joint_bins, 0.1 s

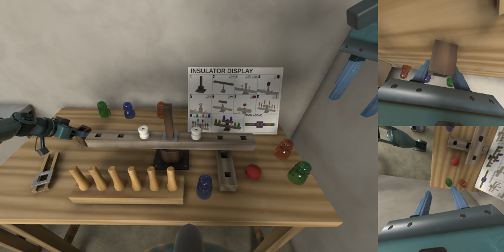R joints 127 63 -94 108 -64 111 -61, 372 -298 376, 1 1 -100, 94 35 1, 48. L joints 77 54 -103 48 143 -37 118, 639 460 55, 61 -32 -73, 45 89 -1, 52. Torso joints 356. Base. Head 0 40. Camera 114 0 533, 76 0 -64, 0 -100 0

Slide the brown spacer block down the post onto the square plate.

128 128 128 128 128 128 128 110 139 132 123 136 119 124 139 106 128 128 128 128 128 128
